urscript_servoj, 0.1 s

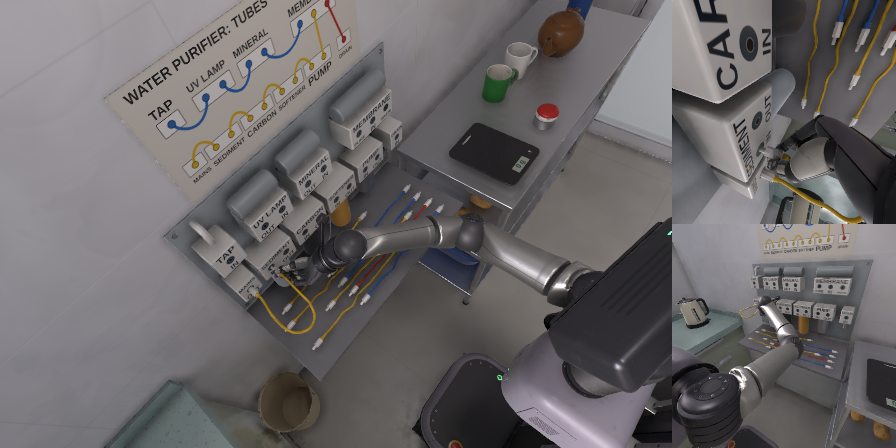R joints 77 11 117 77 61 54 14, 635 170 998, 66 74 6, 0 9 -100, 1, tips 11 29 104, 13 47 106, 5 38 53, -8 36 47. Torso joints 671. Base. Camera 211 270 1786, 43 -31 -85, -75 -65 -15
servoj([1.3376, 0.1868, 2.0498, 1.3452, 1.0688, 0.9503, 0.2506])
rq_move(252)
set_thumb([0.011, 0.029, 0.104])
set_index([0.013, 0.047, 0.106])
set_middle([0.005, 0.038, 0.053])
set_ring([-0.008, 0.036, 0.047])
set_torso([0.671])
set_base([0.000, 0.000, 0.0000])

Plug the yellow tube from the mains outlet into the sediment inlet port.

servoj([1.3468, 0.1793, 2.0544, 1.3188, 1.0816, 0.9484, 0.2327])
rq_move(254)
set_thumb([0.014, 0.049, 0.096])
set_index([0.017, 0.025, 0.096])
